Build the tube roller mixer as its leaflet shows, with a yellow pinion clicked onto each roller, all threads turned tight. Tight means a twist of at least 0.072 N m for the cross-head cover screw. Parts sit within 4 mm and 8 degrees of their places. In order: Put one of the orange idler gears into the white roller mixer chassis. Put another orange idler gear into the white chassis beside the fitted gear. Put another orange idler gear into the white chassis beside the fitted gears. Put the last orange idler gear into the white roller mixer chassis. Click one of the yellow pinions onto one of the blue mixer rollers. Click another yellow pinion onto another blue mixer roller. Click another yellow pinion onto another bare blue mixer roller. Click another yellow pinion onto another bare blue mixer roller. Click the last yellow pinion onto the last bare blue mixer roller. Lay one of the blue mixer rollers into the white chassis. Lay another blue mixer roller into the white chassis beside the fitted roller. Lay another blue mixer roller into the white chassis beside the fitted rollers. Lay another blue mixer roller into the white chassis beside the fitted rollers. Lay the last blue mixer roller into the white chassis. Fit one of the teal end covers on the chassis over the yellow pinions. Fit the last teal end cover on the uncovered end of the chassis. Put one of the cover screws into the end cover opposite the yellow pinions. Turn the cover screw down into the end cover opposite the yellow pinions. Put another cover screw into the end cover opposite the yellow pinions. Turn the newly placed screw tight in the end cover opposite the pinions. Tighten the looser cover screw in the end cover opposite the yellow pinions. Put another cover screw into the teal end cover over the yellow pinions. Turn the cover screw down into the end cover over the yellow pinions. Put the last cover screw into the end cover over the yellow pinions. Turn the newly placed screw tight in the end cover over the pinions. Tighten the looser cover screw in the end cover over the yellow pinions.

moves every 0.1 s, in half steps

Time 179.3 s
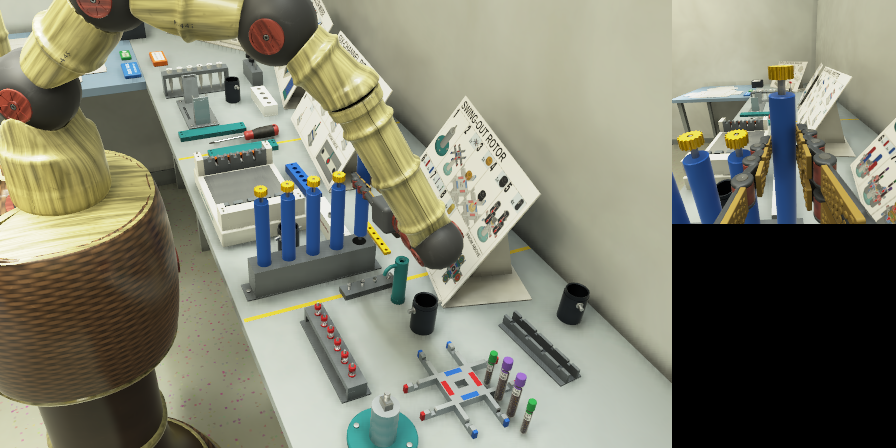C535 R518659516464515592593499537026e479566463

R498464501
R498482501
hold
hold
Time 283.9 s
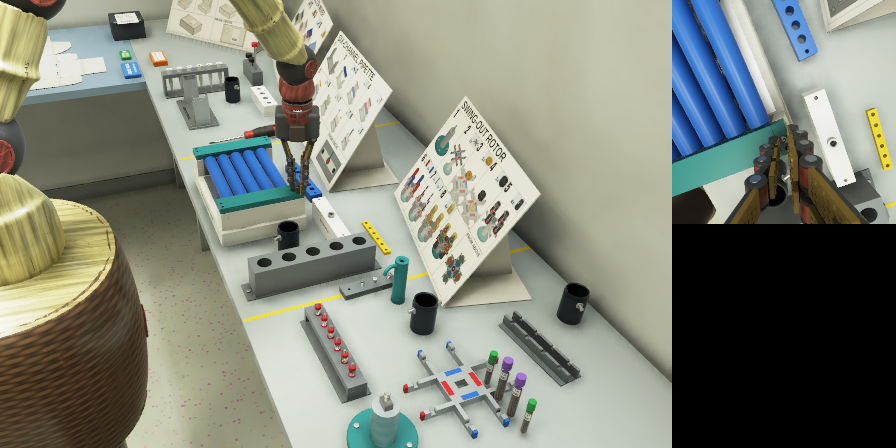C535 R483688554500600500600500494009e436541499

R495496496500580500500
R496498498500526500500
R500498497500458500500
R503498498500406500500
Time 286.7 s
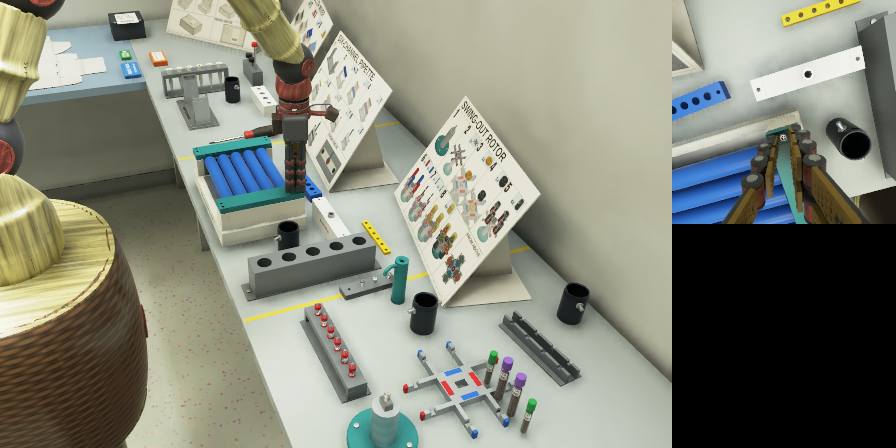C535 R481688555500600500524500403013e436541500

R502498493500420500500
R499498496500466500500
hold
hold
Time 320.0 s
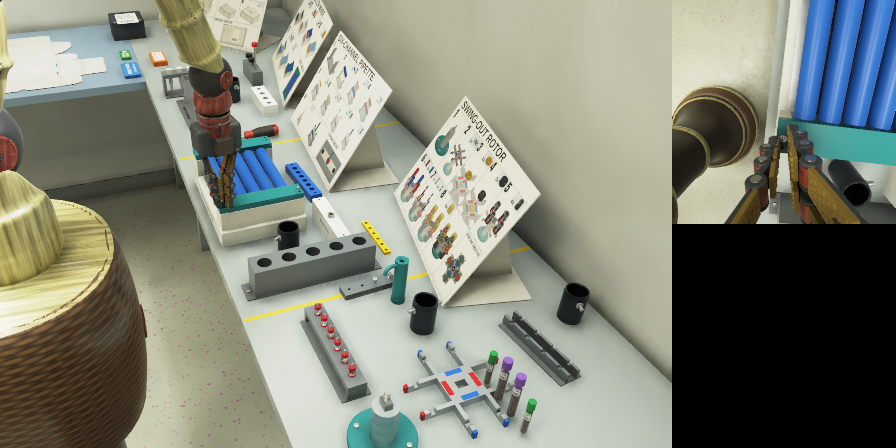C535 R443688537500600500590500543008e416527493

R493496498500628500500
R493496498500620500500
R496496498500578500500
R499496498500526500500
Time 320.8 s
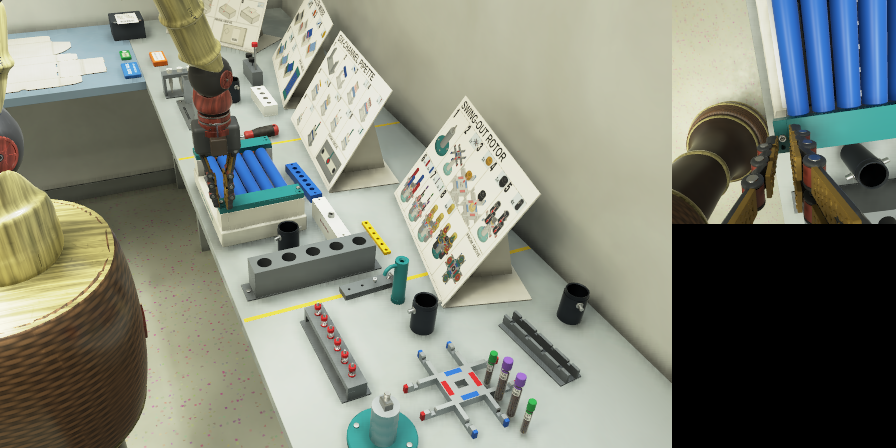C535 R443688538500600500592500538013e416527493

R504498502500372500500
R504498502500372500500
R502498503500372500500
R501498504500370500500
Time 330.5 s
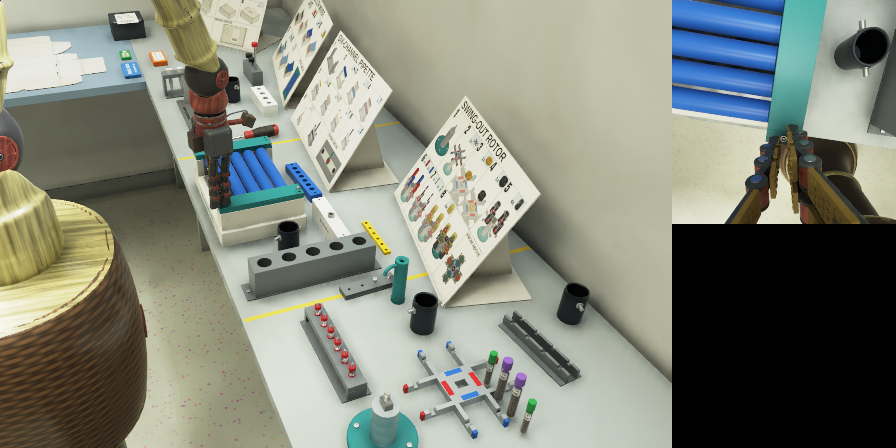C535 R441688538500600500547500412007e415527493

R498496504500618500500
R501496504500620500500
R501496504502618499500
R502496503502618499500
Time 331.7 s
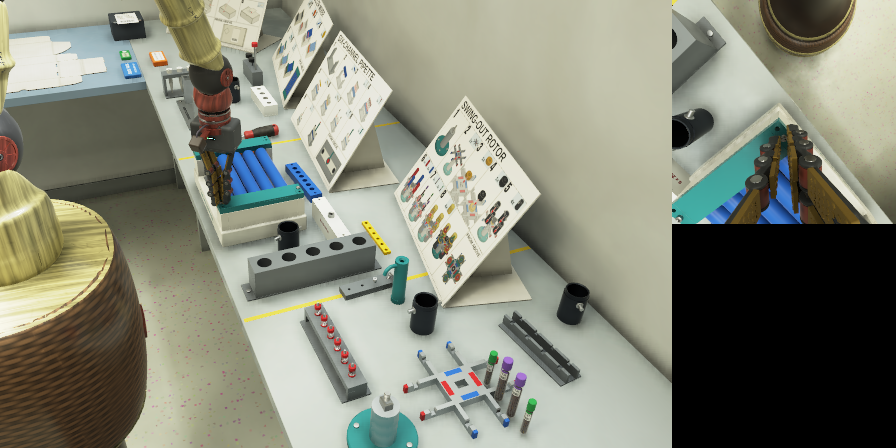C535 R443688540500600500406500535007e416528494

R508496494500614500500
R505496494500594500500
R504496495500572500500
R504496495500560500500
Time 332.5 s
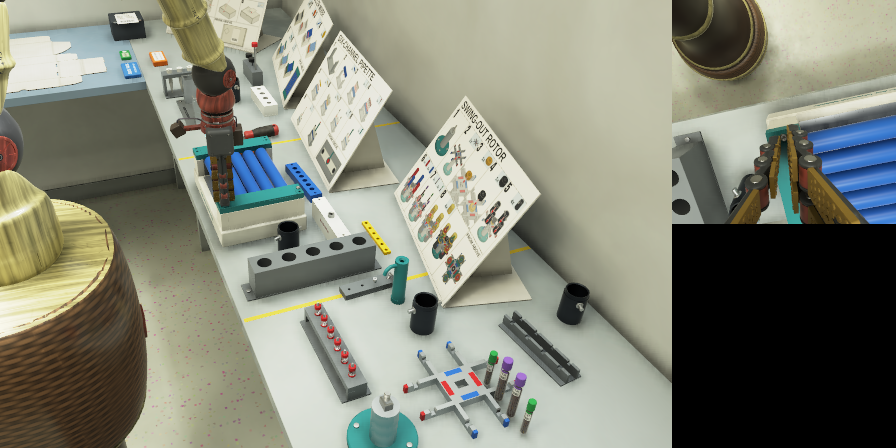C535 R444688539499600500479500598007e417528494

R501496494500556497500
R500496493500556500500
R498496494500552500500
R499496496500534500500
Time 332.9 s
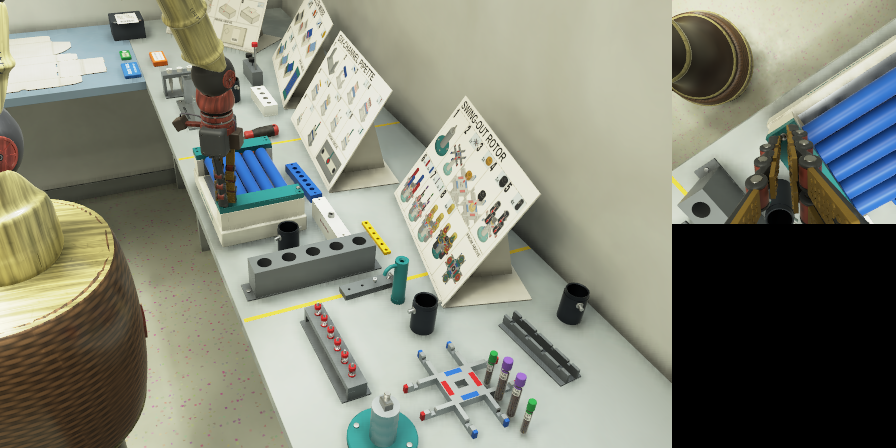C535 R444688539500600500521500598007e417527493

R498496497500516500500
hold
R499496498
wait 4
R497498500
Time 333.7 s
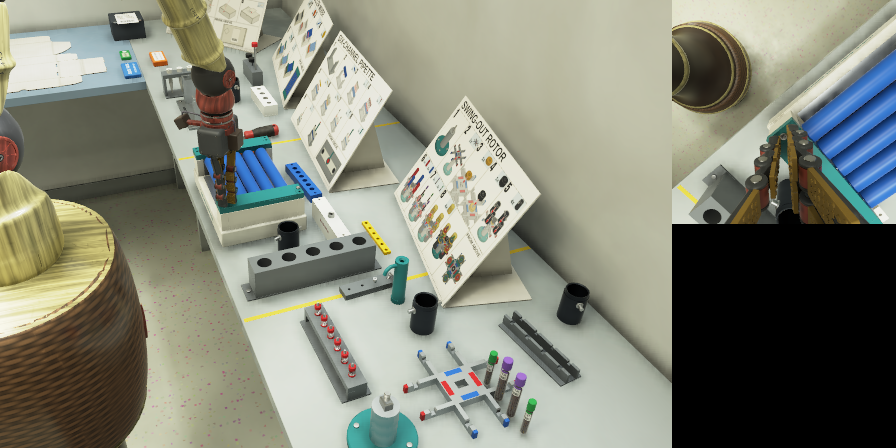C535 R444688538500600500528500596007e417528493

hold
hold
R499496498
hold
hold
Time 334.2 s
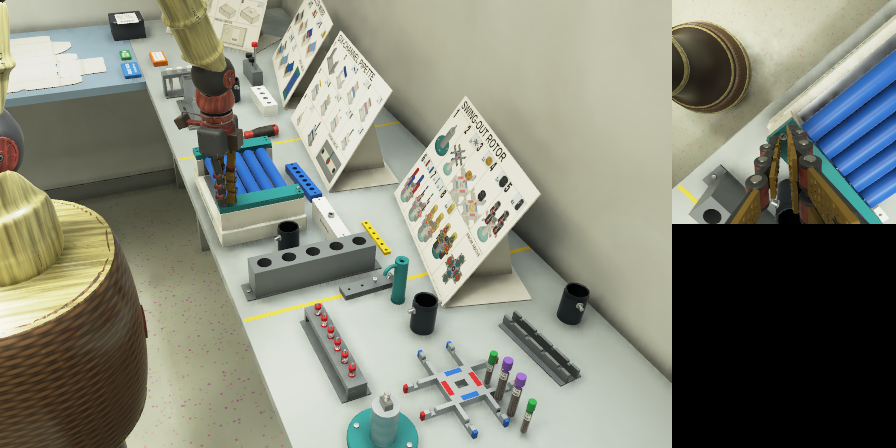C535 R444688538500600500528500596007e417528493

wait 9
R499496498500500500510
R499496498500500500509
hold
hold
hold
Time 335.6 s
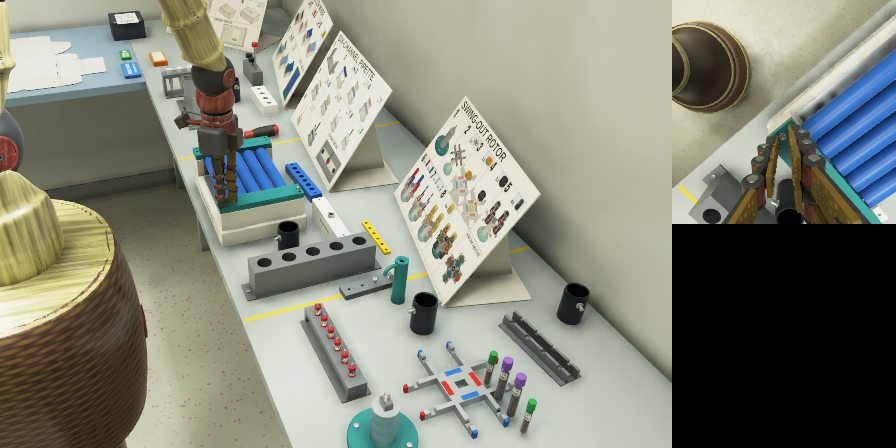C535 R444688539500600500527500596015e417528493

R499498496
R499496496
R498484497500496500500
R499468498502490499500
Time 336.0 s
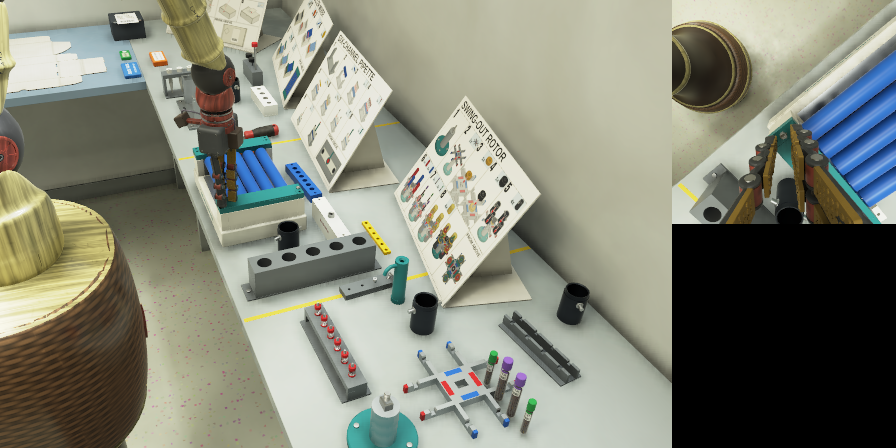C535 R444686539500600500526500597016e417527493

R499456498502472499500
R500454497500454500500
R506462501500440500500
R514474505500434500500
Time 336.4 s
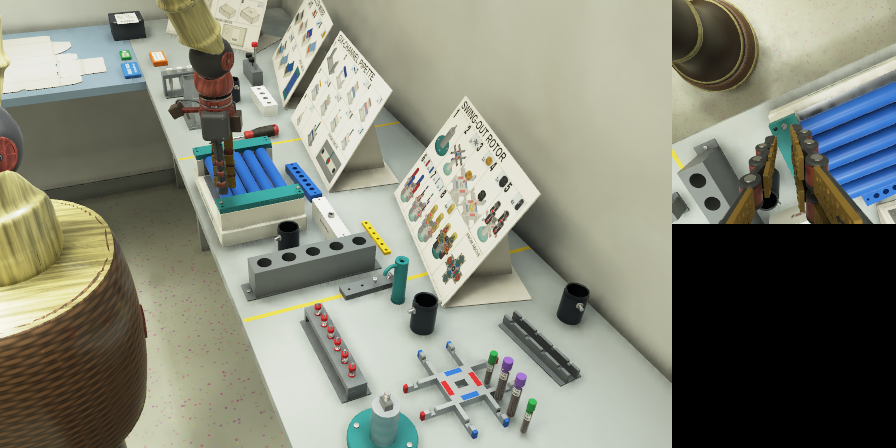C535 R445679539501600501494499600016e414522489

R519484508498432501500
R524490509498432501500
R527492509500432500500
R527494509500432500500
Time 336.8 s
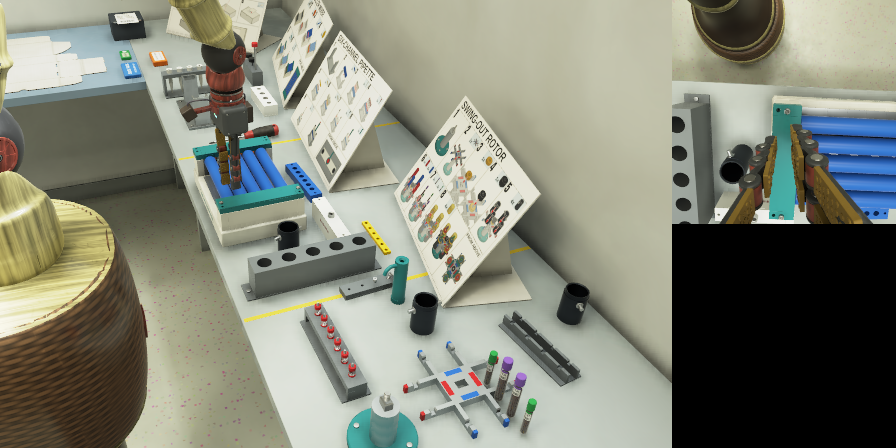C535 R450677541500600500449500586016e416522489

R529494511502432499500
R531494514502432499500
R531496511500432500500
R531498511499432498500
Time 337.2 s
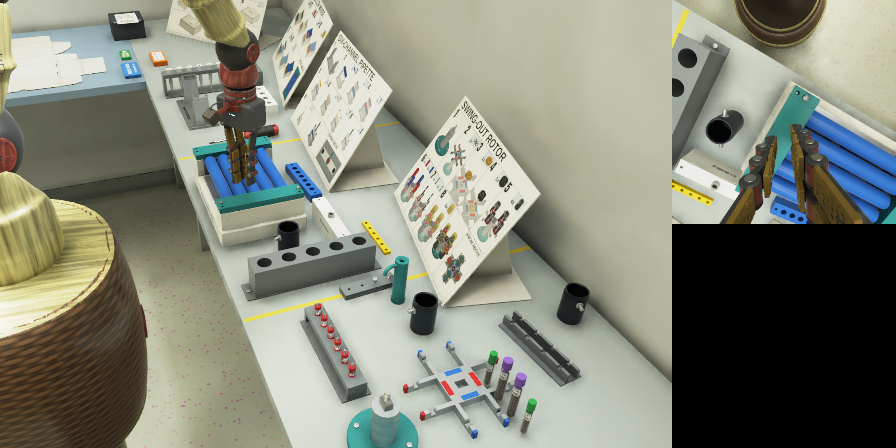C535 R456677544500600500415500553016e419524490

R531498511500432500500
R531496514502432499500
R531496514502432499500
R533496513502432499500
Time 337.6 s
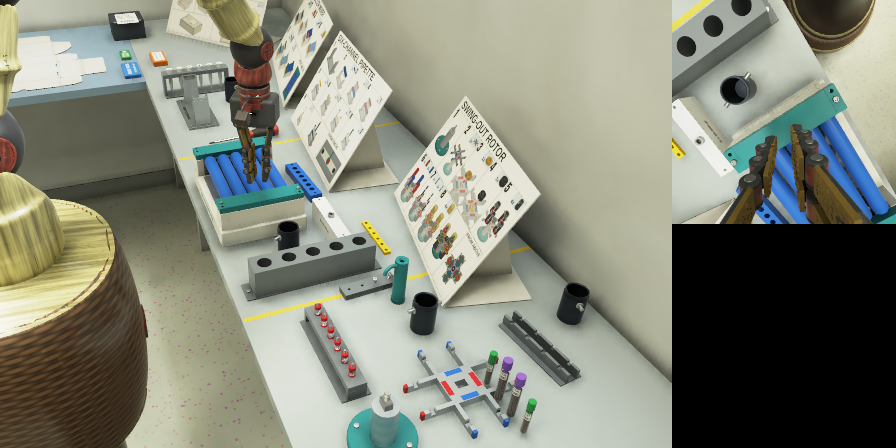C535 R463677547500600500400500509016e423526492

R531496511500432500500
R531496511500432500500
R530496512499432498500
R530496512502432499500
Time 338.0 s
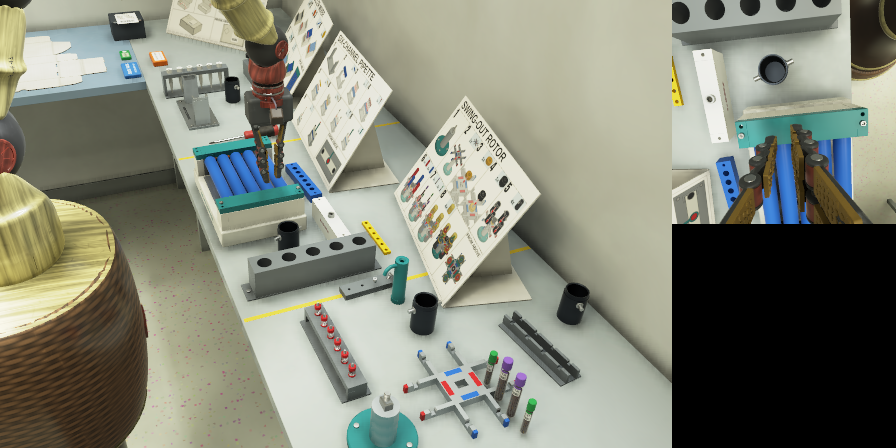C535 R469677550500600500407500463016e426529494

R530496512502432499500
R530498510502432499500
R530498512500432500500
R529500511500432500500
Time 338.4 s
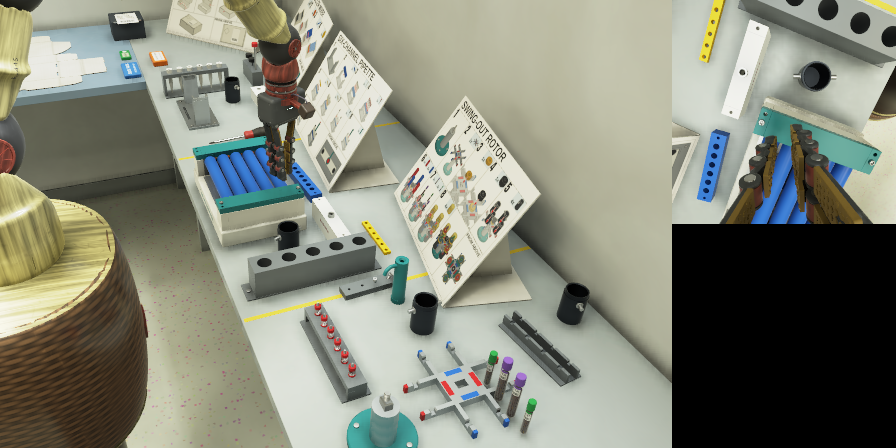C535 R475677553500600500434500425016e429531495

R526502511500432500500
R523504507502432499500
R518508507502434499500
R515512503502438499500
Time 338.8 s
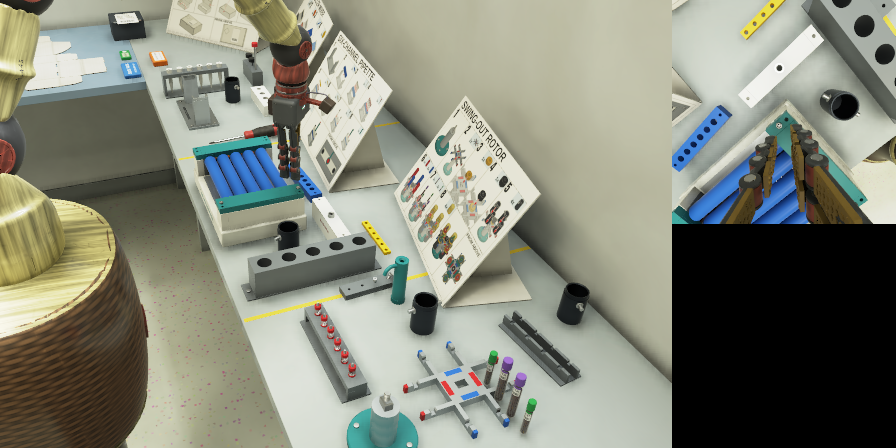C535 R480679555500600500475500403016e432534497

R510514503500446500500
R504512499500456500500
R500508500502470499500
R498506497502482499500
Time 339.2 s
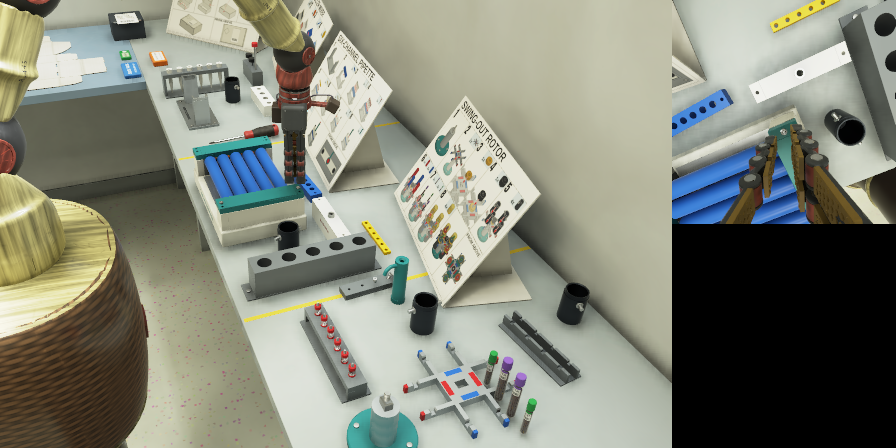C535 R481682556500600500502500400016e434537498

R498502497502490499500
R498498497500496500500
hold
hold
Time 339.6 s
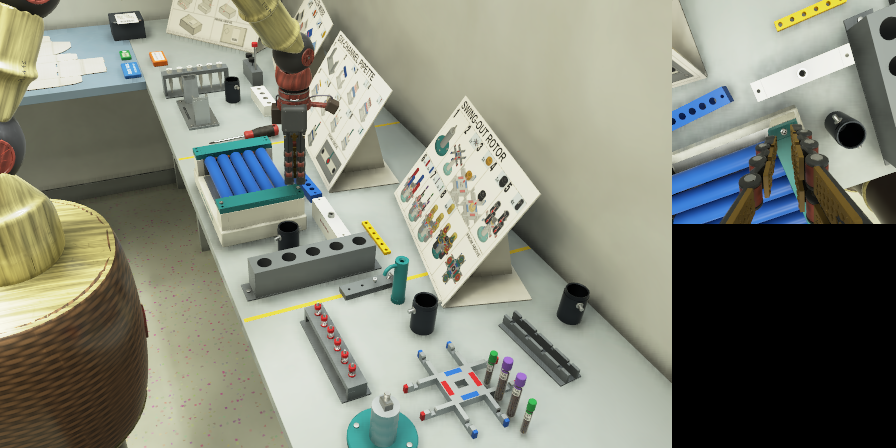C535 R481683556500600500505500400016e434537498

hold
R500510497
R500522497
R499526496
R499518498
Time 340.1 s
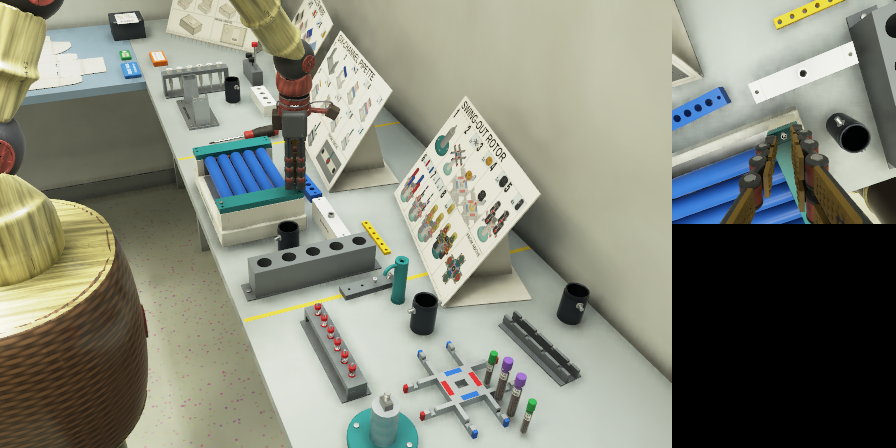C535 R481686556500600500505500400016e435540500

hold
R498500497
hold
R498498497500500500484
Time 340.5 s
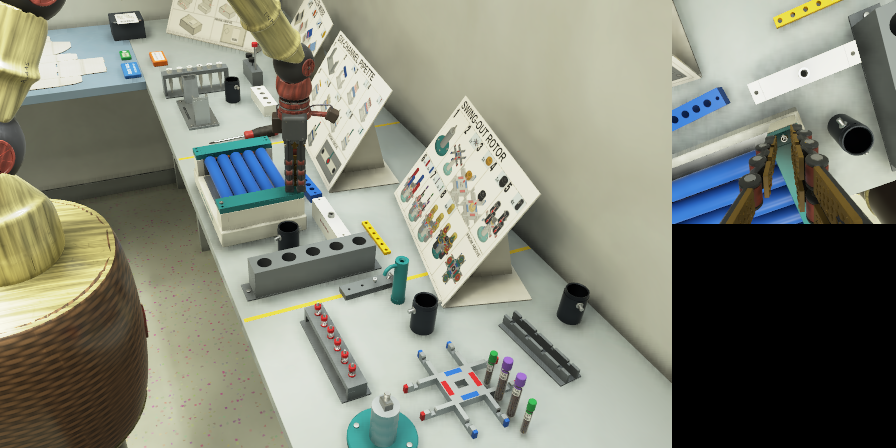C535 R481688556500600500505500400016e435541500

hold
hold
hold
hold
hold
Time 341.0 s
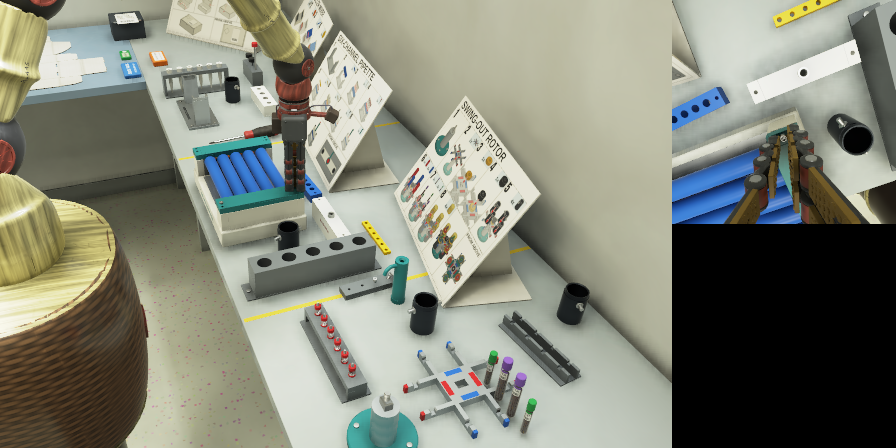C535 R481688555500600500505500400008e435541500

hold
hold
hold
hold
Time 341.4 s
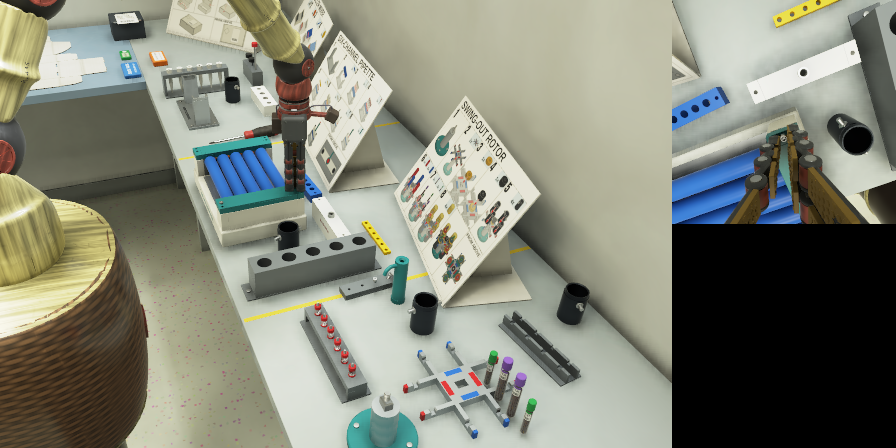C535 R481688556500600500505500400007e435541500

hold
hold
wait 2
R501496502502550499500
R502496503502598499500
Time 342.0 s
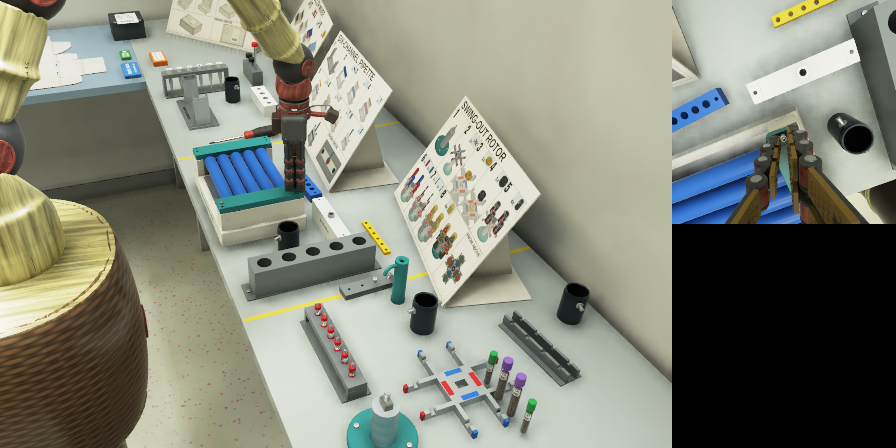C535 R481688556500600500495500400007e435541500

R504496505500626500500
R504496505500628500500
R505496504500628500500
R507496502502628499500
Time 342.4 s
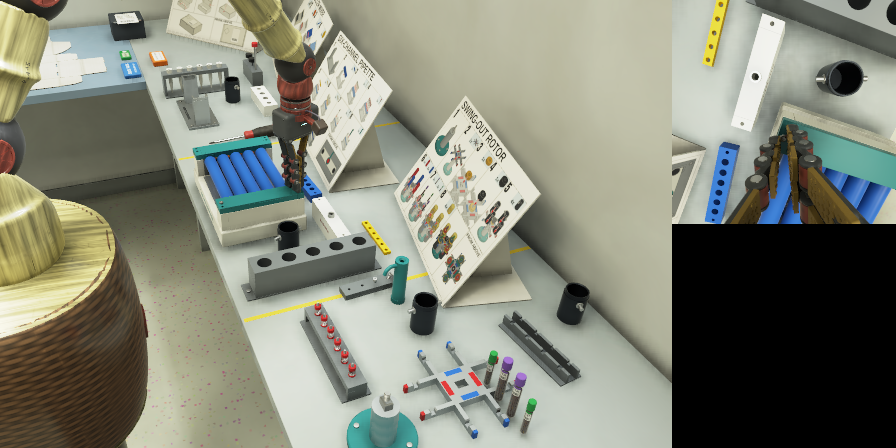C535 R482688557500600500420500440007e436542501

R507496500502628499500
R507496500500630497500
R508496497500630500500
R508496497500628500500
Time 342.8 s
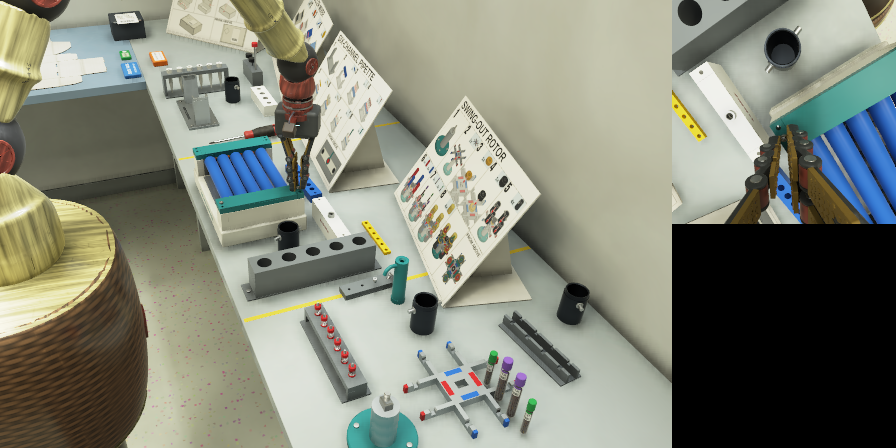C535 R483688557500600500403500524007e437542501

R508496494502628499500
R507496492500628497500
R504496492500628497500
R503496490500628500500
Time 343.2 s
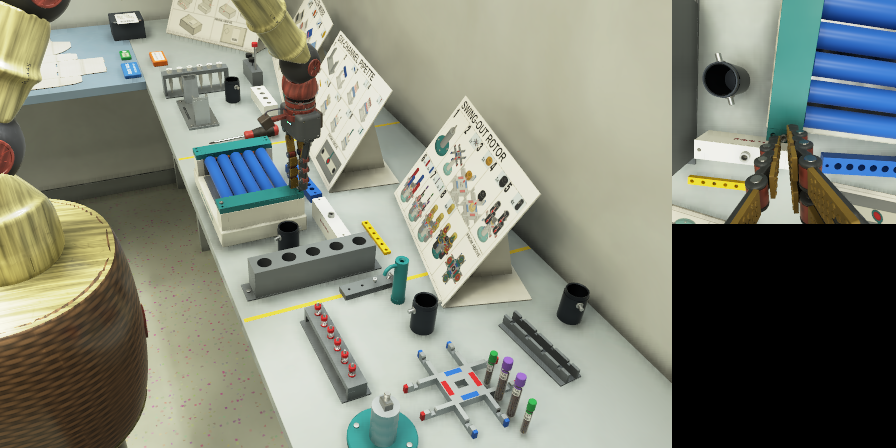C535 R484688556500600500456500590007e437542500

R503496490500628500500
R500496490500624500500
R500496493500602500500
R498496494500576500500
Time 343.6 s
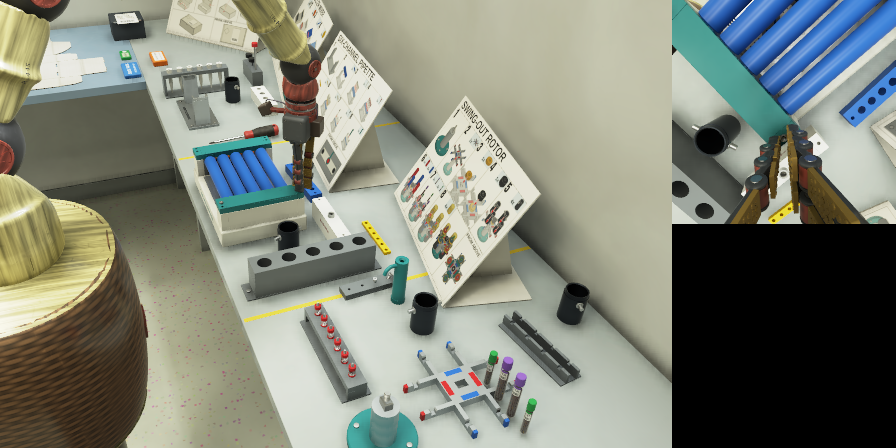C535 R484688555500600500529500596007e437542500

R499496496502560499500
R499496496500556497500
R499496496500556500500
R499496496500556500500
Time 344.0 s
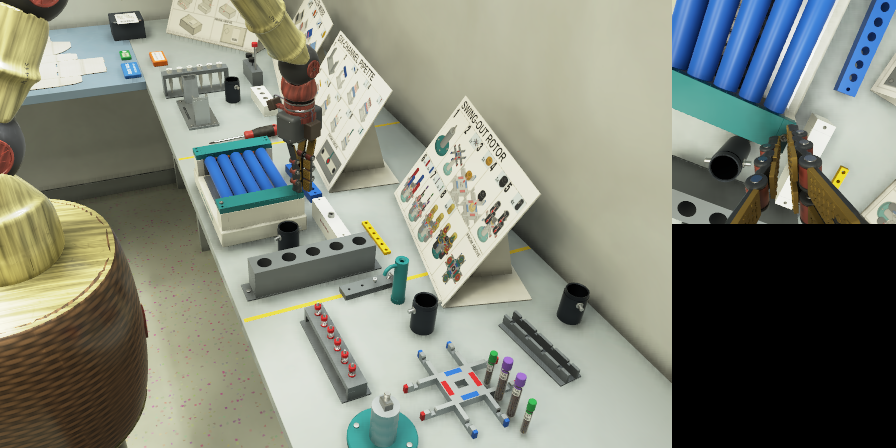C535 R484688554500600500570500572007e437541499

R498496497500556500500
R498496497500554497500
R498496497502556499500
R498496497500552500500
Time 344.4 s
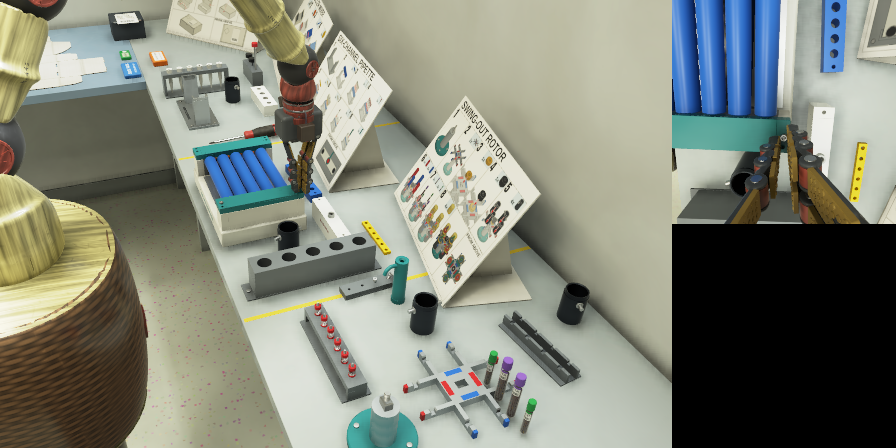C535 R484688554500600500591500541007e437541499

R499496498500536500500
R499496498
hold
hold
